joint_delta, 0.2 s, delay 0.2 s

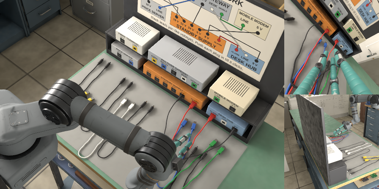R joints 32 46 89 109 81 88 -134, 523 -325 72, 94 1 -35, 35 1 94, 25. Torso joints 910. Base. Camera -137 -605 1257, 48 36 -80, 64 -77 4

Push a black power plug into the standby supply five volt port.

R587495539418420458554500 B500500500
